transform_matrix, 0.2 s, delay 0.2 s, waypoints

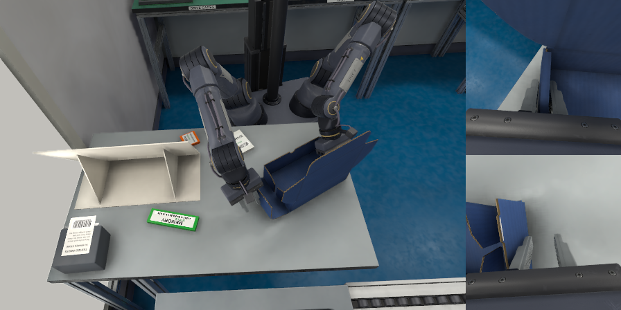R 546 -285 50, 19 24 -95, 25 -95 -19, 33. L 487 45 26, 55 14 -82, 25 -97 1, 15. Base. Camera 946 -421 891, -58 13 -81, 26 96 -4
right matrix: 0.951 0.248 0.187 0.546 0.199 -0.949 0.243 -0.285 0.238 -0.194 -0.952 0.050; gripper: 0.033
left matrix: 0.793 0.255 0.554 0.487 0.215 -0.967 0.137 0.045 0.571 0.010 -0.821 0.026; gripper: 0.015
base: 0.000 0.000 0.000

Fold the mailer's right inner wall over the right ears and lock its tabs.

right matrix: 0.889 0.261 0.375 0.530 0.237 -0.965 0.108 -0.235 0.391 -0.007 -0.921 0.095; gripper: 0.034
left matrix: 0.783 0.259 0.566 0.489 0.209 -0.966 0.153 0.047 0.586 -0.002 -0.810 0.018
